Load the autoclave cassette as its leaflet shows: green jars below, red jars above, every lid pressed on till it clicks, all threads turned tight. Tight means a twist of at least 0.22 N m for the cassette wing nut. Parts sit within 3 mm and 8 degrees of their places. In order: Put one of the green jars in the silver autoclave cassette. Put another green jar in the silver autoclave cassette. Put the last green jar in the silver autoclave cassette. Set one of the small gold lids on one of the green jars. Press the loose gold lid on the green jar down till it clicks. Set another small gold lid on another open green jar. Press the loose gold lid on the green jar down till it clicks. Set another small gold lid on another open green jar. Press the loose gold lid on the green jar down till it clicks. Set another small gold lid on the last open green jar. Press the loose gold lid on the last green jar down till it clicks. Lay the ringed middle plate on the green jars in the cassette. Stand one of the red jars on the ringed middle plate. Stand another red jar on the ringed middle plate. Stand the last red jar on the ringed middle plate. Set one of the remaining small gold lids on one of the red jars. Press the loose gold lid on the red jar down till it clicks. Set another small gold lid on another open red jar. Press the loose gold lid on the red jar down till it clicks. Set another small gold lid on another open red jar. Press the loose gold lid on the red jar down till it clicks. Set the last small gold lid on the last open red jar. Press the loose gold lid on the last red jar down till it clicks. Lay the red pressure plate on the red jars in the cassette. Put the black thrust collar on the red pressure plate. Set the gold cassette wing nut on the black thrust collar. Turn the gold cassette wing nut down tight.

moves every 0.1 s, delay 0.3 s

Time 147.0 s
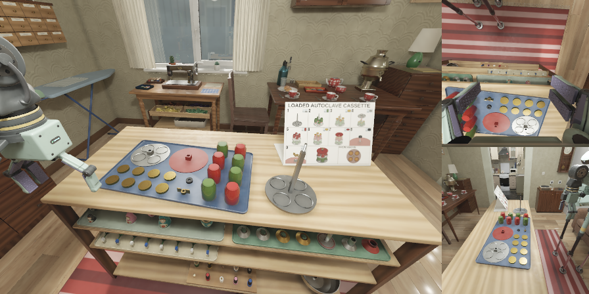C535 R419571315500600500400500507120e420547232

hold
R507502502
R519506505500500500460
R533511509500500500460
R544515512501500500460e500497508
R552517514502499500460e498501513
R554518515502499499465
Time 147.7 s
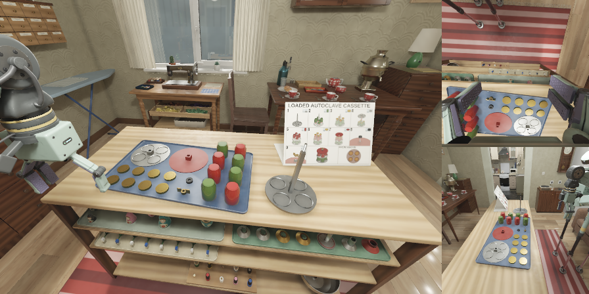C535 R427574317500600500400500507111e420547234

R554518515502499499500
R554518514503499499500e498502525
R554517514503499499500
R554517515503499499500
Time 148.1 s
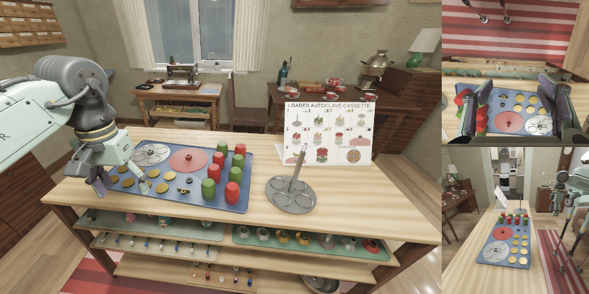C535 R450581323500600503400499506075e419547241

R554517515503499499500e502503538
R554517515503499499500e503506544
R551517514e507503545
R547515513e508508547
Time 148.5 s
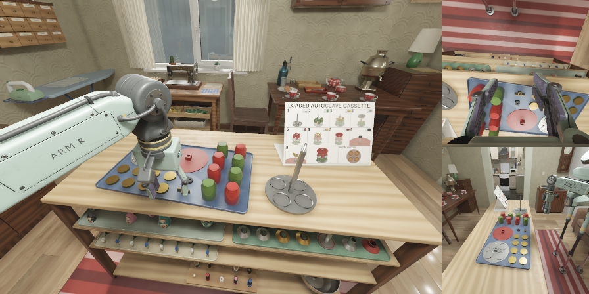C535 R473589330500600507400499504068e420547255

R539512511e509508541
R527509508
R515505504
hold
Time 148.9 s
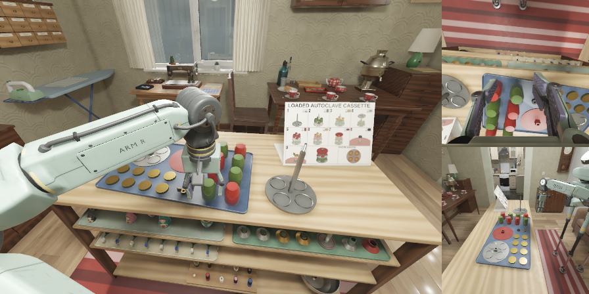C535 R493595335500600508400499503068e423549275

hold
hold
hold
B501501500
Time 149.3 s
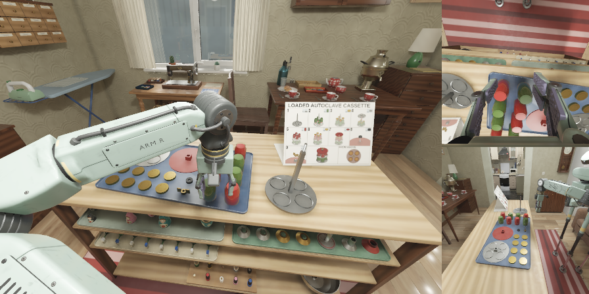C535 R497597336500600508400500503068e425549278

B509505498
B522513496
B535521494
B543527492
B544527492
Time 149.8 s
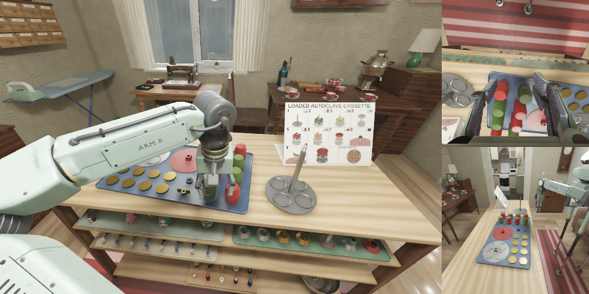C534 R497596337500600509400500504068e424549281

B541525493
B530518495
B517511496
hold
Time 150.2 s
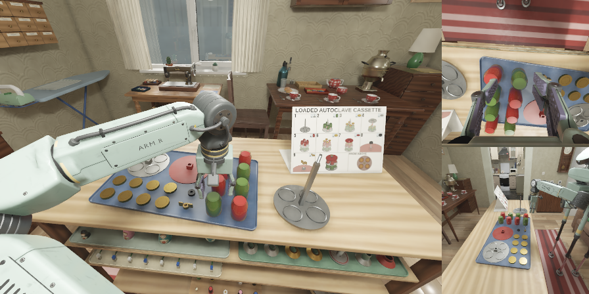C535 R497597336500600508400500503068e424549280

hold
hold
hold
hold
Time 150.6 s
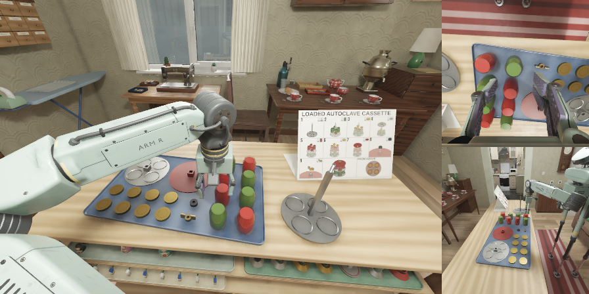C535 R497597336500600508400500504068e425549278

hold
R503505497
R506511495
R506515495
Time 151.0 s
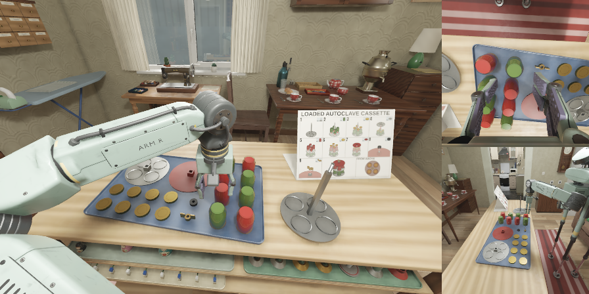C535 R497597336500600508400500503068e425549278

R503516497
R499512501
R496506504
R497502503
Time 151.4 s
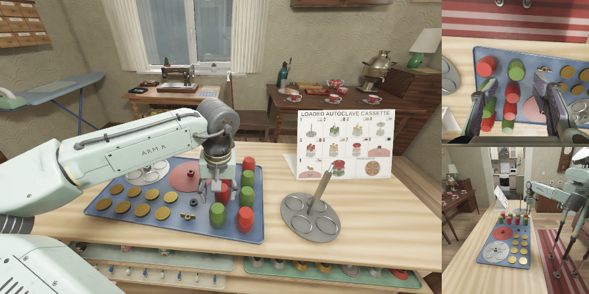C535 R499602334500600508400500504068e424551279

hold
hold
R500514502
R500529504e498510504
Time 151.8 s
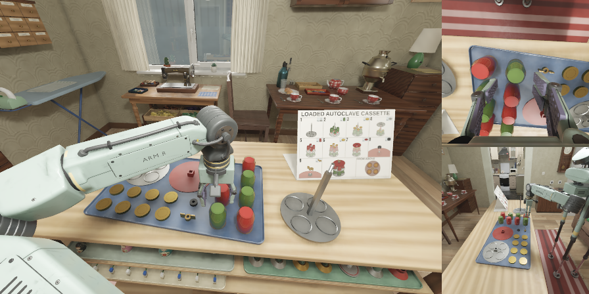C535 R498604335500600508400500503068e424552279

R500535504e498512505
R500533503e497512504
R500528503
R500522502
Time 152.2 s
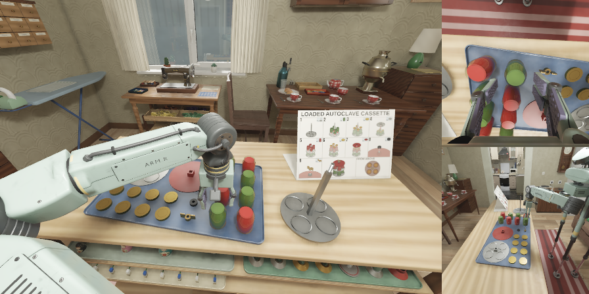C535 R498612337500600508400500503068e423555281

R500516501
R500510501
hold
R500501500
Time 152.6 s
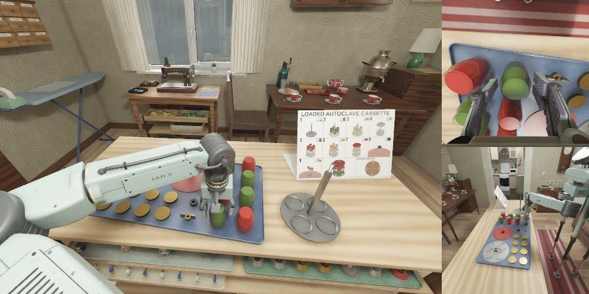C535 R498624338500600508400500504068e422560283

R500500500501500500460
R500500500500500500460
R500500500500500500460
R500500500500500500460
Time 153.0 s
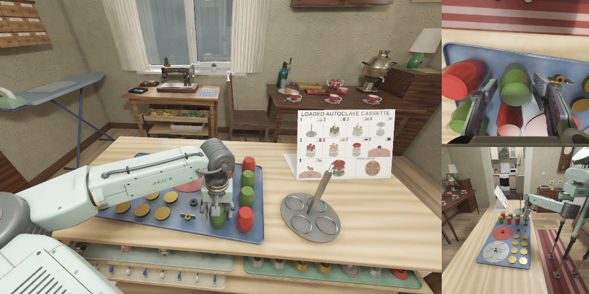C535 R498626338500600508400500504068e422561283

R500500500500500500490
R500500500500500500490
R500500500500500500490
hold
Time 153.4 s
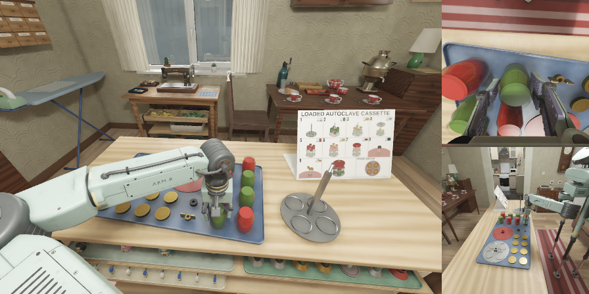C535 R498626338500600509400500504057e422561283

hold
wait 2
R500486500
R500471500e503485496
R501457500e505478495
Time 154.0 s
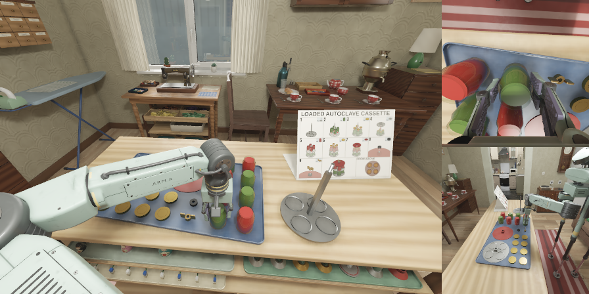C535 R498626338500600509400500504056e422561283

R504450499e507477497
R512452499e511478504
R523460498e514488518
R535470497e519494531
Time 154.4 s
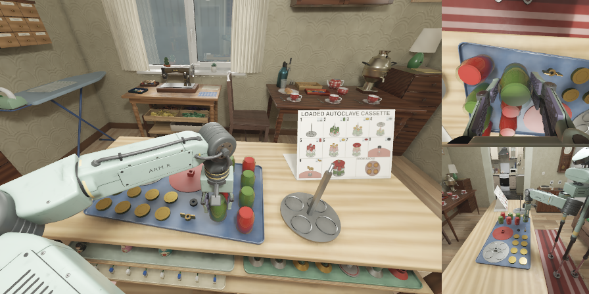C535 R499609338500600509400500503056e424553281

R545479495
R553488493e532494542
R558494492e537497544
R560500492e542499544
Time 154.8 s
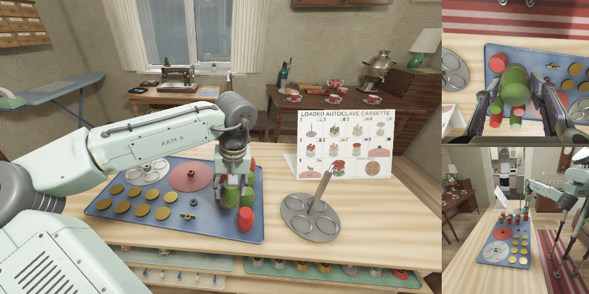C535 R513596336500600508400500504056e432548292

R561504491e546503544
R561507491
R559509492e551505536
R559511492e554511534
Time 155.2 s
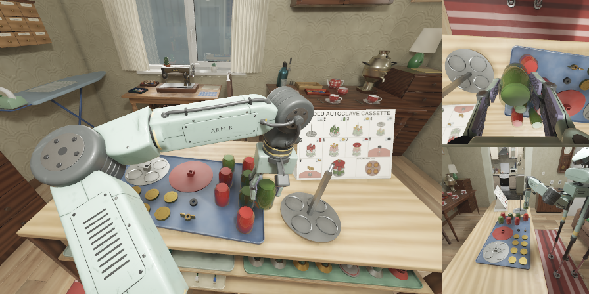C535 R538595333500600508400499503056e451547311

R560513492
R559512494
R558510495
R556510495e555499509
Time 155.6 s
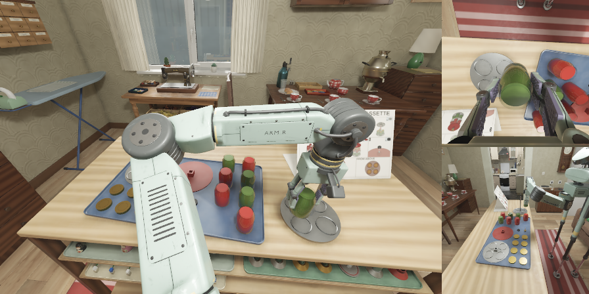C535 R564600329500600508400499503056e475549325

R551509496e548498504
R538505497e536501502
R525503499e523503501
R512501501
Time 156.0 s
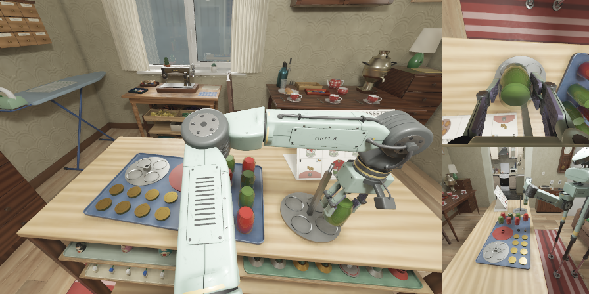C535 R588605327499600508400499503056e499549330

R503500501
hold
hold
R496506505
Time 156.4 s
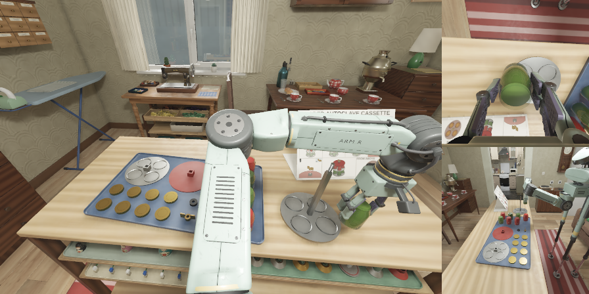C535 R595606327500600508400500504056e505550330

R492514510
R488521514
R487522516
R490518512
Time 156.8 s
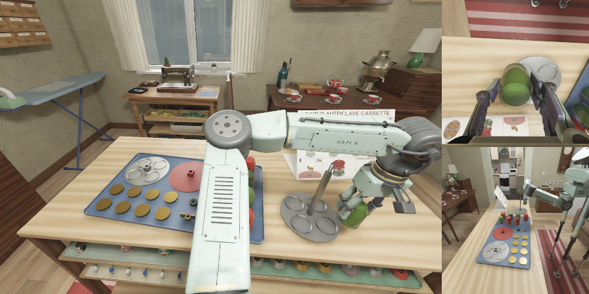C535 R594609329500600508400500504056e503552331

R493512508e493504501
R496506504
hold
hold
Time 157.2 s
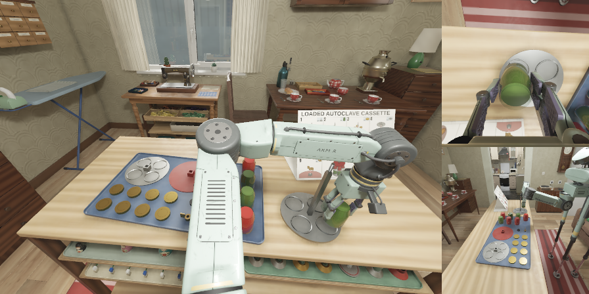C535 R589617334500600508400500504056e499556332

hold
R499505500
R498510499
R498512499
R500509499
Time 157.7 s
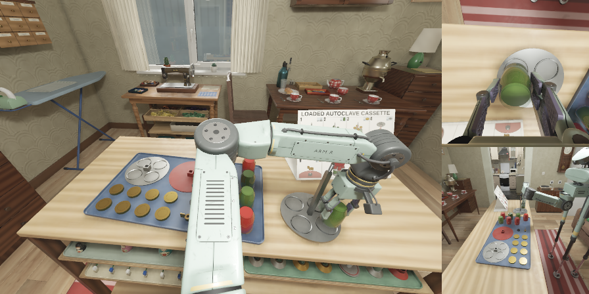C535 R589618334500600508400500504056e498557332

R500506500
R500504500
hold
hold
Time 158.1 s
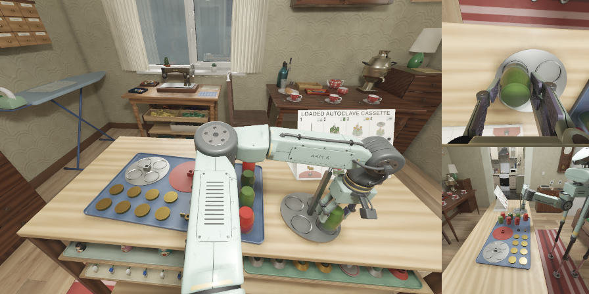C535 R588623334500600508400500504056e498559333

hold
R500500500500500500512
hold
hold
hold
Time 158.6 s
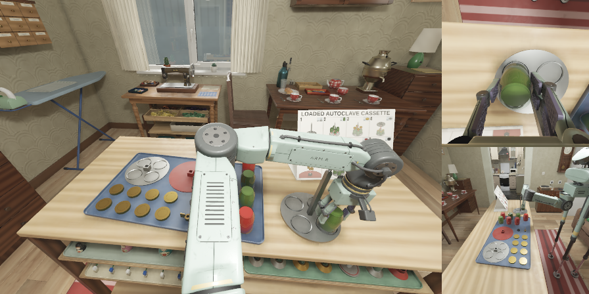C535 R588623334500600508400500504056e498559333

hold
hold
hold
hold
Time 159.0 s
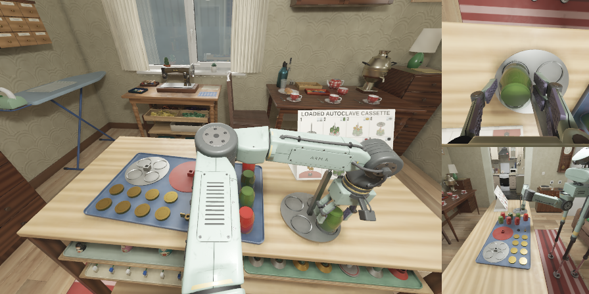C535 R588623334500600508400500504069e498559333

R500487499
R500471498e499483495
R499457496e499477493
R496451494e498476492
R488457492e490478491
R479467491501501500500e481485492
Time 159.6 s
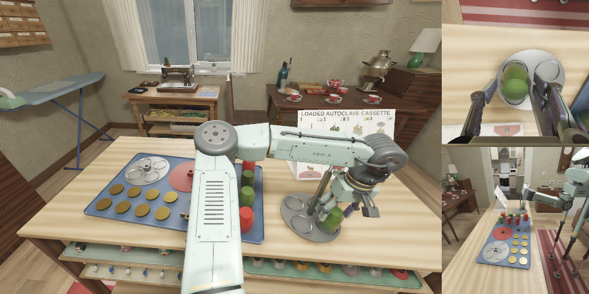C535 R588615334500600509400500503069e497554331

R467480493502502500500e468491492
R456490497502503500500
R449498506503503500500
R445503515503503501500
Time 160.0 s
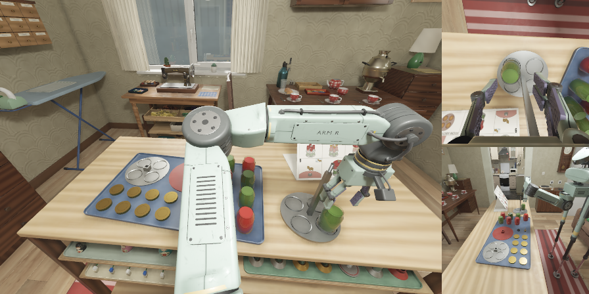C535 R582598330501599510400501505069e489547328

R444508521503504501500e446513484
R444511525503504500500e446516480
R445514527503504500500e448520478
R447515527503504500500e454521477
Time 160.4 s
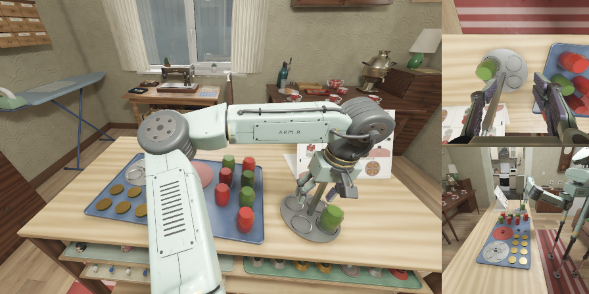C535 R560598334502599514400500509068e466550322

R450517527503503501500
R455516524
R467513518501501500500
R479508512501500500500
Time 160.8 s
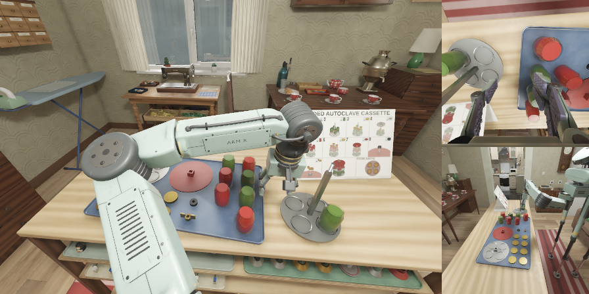C535 R536604345504598519401501516069e445560312

R489504506
hold
hold
hold
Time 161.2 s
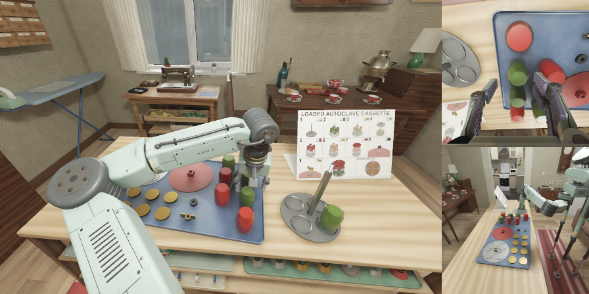C535 R523608352504598520401501517069e438565307

hold
R501512502
R501524504e500508502
R501528505
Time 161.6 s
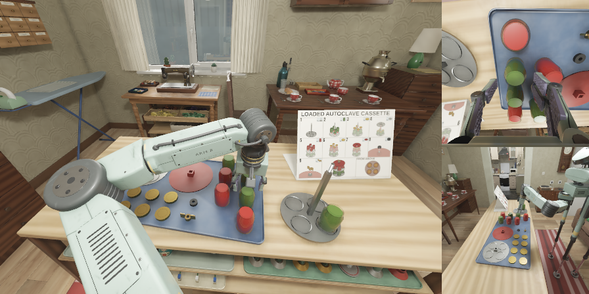C535 R523609352504598521401500516068e438565307

R501526505
R501522505
R501519504
R501513502
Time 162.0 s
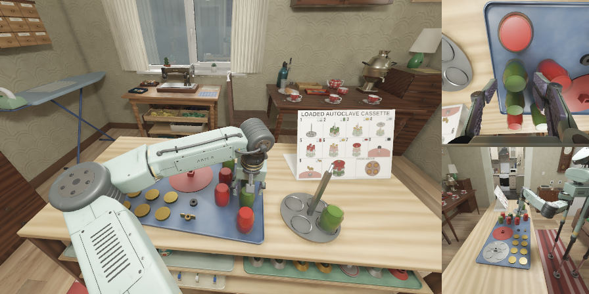C535 R523618354503598520401500516069e438570308

R500507501
R500503501
hold
hold
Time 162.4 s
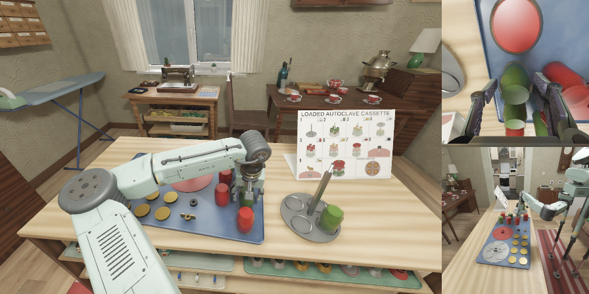C535 R524625355503598520401500516069e438573309

R500500500500500500460
R500500500500500500460
R500500500500500500460
R500500500500500500460
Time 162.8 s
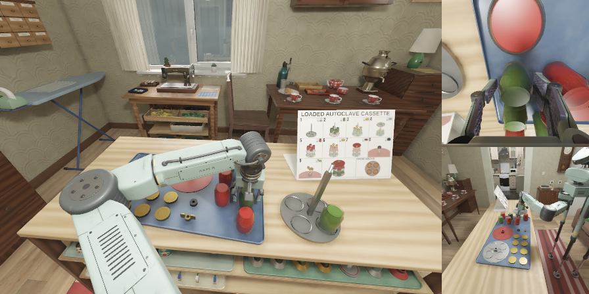C535 R524626355504598521401500516068e438573309

R500500500500500500490
R500500500500500500490
R500500500500500500490
hold
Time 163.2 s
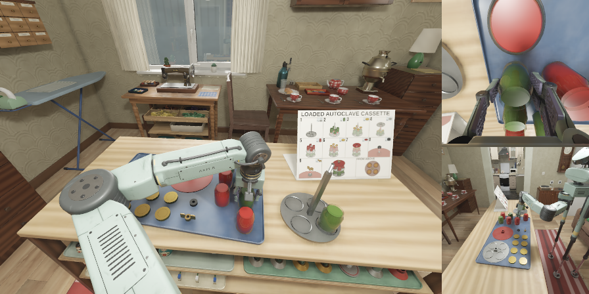C535 R524626355504598521401500516057e438573309

hold
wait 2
R500486500e501490499
R500470499e503482499
R502459498e505479500
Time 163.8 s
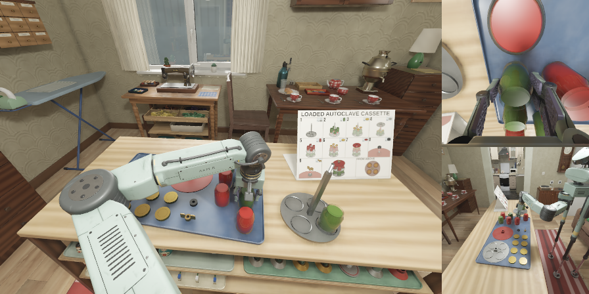C535 R524626355504598521401500516057e438573309

R507457497500502500500e509479503
R518464491500506500500e513481507
R530476485500509500500e519485513
R541488480500513500500e526491519
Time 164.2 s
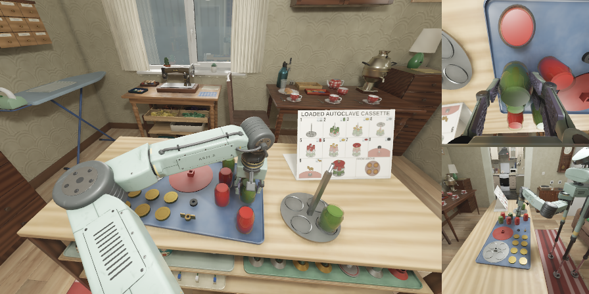C535 R525610355504598520402500518057e440565309

R547500477500516500500e529497522
R549511476500519500500e531503523
R550518477500520500500e533508524
R548522479500518499500e534509522
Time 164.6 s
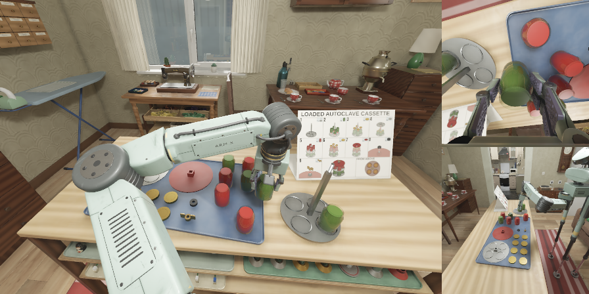C535 R541605347507598519406500535057e450561317

R544523480500516499500e533509519
R532519485500511499500e525507513
R521513490500506499500
R510506496
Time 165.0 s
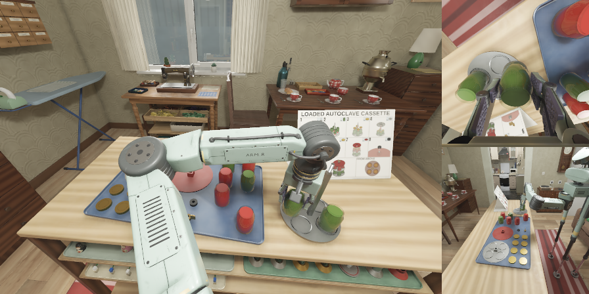C535 R562614337512598517419500559057e465564326

R503501499500501500500
hold
hold
R499505500
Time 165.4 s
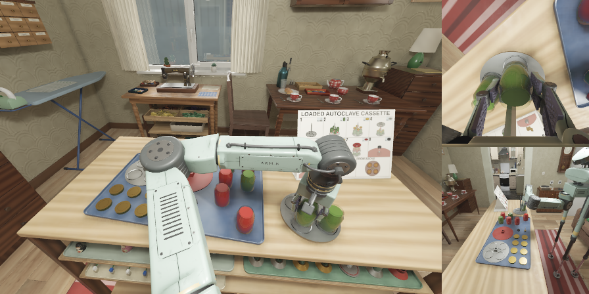C535 R568618335513598516423500564057e470566329

R499511500
R499512500
R500509500
R500506500
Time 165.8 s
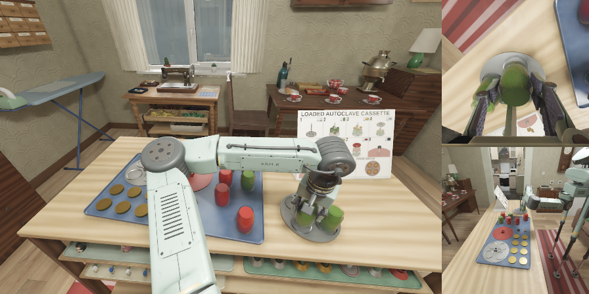C535 R568620335513598516423500564057e470567329

R500504500
hold
hold
hold
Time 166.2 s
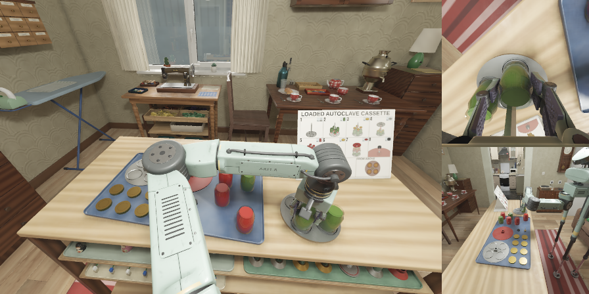C535 R568623335513598516423500564057e469569329

hold
R500500500500500500511
hold
hold
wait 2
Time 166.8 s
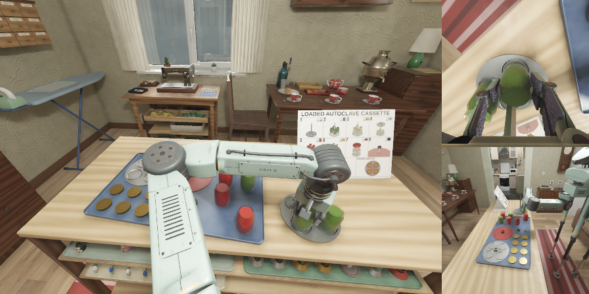C535 R568624335513598516423500564058e469569329

hold
R498487498
R496472495
R494459494e496479494
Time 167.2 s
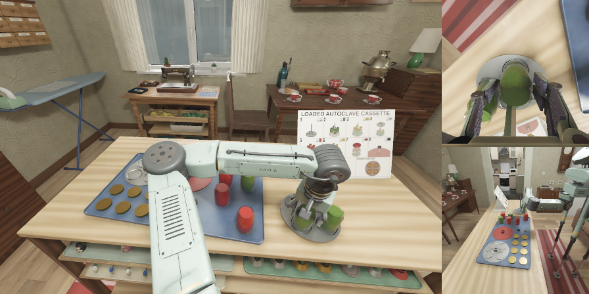C535 R568624335513598516423500564068e469569329

R491453496e494476492
R485459504500505500500e487487491
R478469513500511500500e480498490
R471479524499518500500e475510490
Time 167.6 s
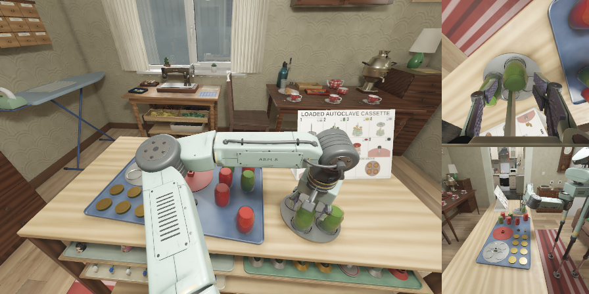C535 R565608333513598516423500564068e467561327

R467486531499523500500e474516490
R467494534500525500500
R468500535500527501500
R470506535500528501500
